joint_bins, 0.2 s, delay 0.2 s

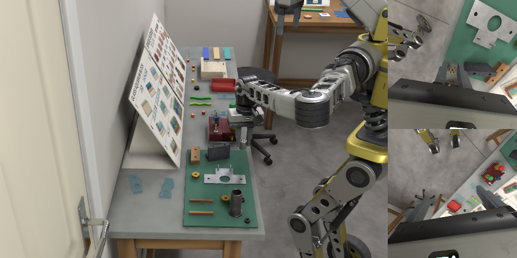R joints 132 7 -91 84 -49 98 -101, 339 36 363, 0 0 -100, 0 100 0, 110. L joints 66 103 -77 129 88 -79 -17, 270 404 77, 0 0 -100, 70 72 0, 23. Torso joints 415. Camera -366 1484 889, 53 -67 -52, -78 -62 1

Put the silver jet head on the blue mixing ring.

128 128 128 128 128 128 128 255 133 96 142 112 129 106 142 0 128
